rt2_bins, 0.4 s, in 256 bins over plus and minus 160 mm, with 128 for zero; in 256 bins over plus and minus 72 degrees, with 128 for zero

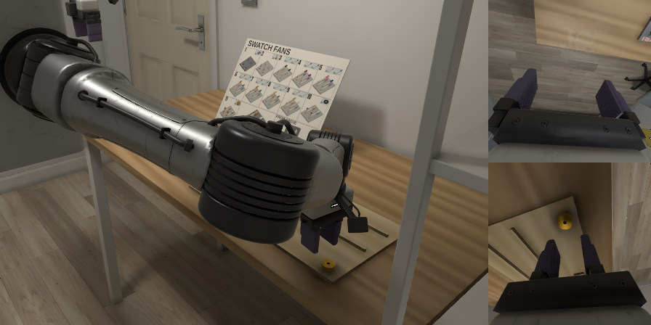R 378 -461 59, 0 1 -100, -99 11 0, 36. L 332 443 304, 0 0 -100, 0 -100 0, 94. Base. Camera -146 -890 538, 56 70 -44, 78 -63 0

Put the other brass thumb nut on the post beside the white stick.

0 128 111 115 127 128 139 158 128 128 128 128 128 128 0 128 128 128
